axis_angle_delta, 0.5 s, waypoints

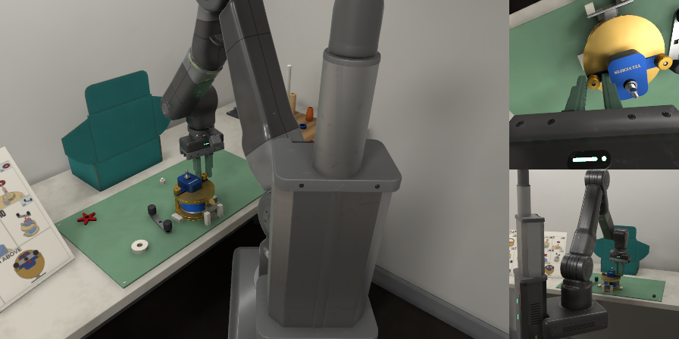R 413 223 89, 0 0 -100, -58 82 0, 21. Base. Camera -548 95 703, 85 -1 -53, 0 -100 2

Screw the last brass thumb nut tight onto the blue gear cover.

position: 0.0 0.0 0.1; rotation: 0.00 -0.01 1.00 64.5
base: 0.0 0.0 0.0
